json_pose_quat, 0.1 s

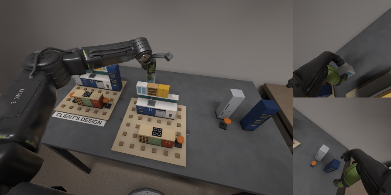R 464 -388 298, 1 1 -100, 100 0 1, 74, tips 15 3 124, 24 91 125, 6 91 125, -10 40 66, -21 39 60. L 638 108 158, 0 0 -100, -100 3 0, 25, tips 15 -27 124, 24 -67 125, 6 -67 125, -10 -42 56, -22 -41 51. Base. Head 12 47. Camera 102 15 575, 66 14 -73, 21 -98 0
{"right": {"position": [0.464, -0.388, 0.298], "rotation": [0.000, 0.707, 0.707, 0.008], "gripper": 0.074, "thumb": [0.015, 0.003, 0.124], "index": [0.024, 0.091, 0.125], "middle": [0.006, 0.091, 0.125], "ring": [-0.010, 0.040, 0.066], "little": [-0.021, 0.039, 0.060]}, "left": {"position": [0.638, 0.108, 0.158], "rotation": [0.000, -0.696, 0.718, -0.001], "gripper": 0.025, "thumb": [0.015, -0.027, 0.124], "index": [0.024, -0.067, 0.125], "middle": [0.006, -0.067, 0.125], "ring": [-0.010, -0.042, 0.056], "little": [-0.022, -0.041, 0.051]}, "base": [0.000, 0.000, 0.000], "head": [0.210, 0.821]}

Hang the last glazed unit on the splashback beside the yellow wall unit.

{"right": {"position": [0.463, -0.388, 0.298], "thumb": [0.015, 0.002, 0.125], "index": [0.024, 0.092, 0.126]}, "left": {"position": [0.625, 0.071, 0.191], "rotation": [0.000, -0.699, 0.715, -0.001], "gripper": 0.010, "thumb": [0.016, -0.043, 0.120], "index": [0.023, -0.058, 0.123], "middle": [0.005, -0.060, 0.123], "ring": [-0.011, -0.042, 0.056], "little": [-0.021, -0.041, 0.051]}}
